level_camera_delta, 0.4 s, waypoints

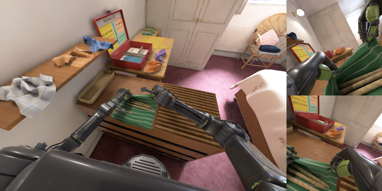R 61 508 429, -27 93 26, 30 -18 94, 0, tips 15 45 122, 22 56 125, 4 54 124, -13 52 122, -28 53 110. L -96 556 473, 45 71 54, -23 67 -70, 0, tips 14 -40 125, 21 -50 125, 4 -49 126, -13 -47 122, -28 -49 109. Base. Head 12 50. Camera 1314, 0 77 64, 100 0 0

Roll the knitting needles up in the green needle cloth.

R500500500t502512494i499489496m501499499r500500500l500500500 L500494503497500501500t504476490i499513496m501507496r500500500l500500500 B500500500 E499500
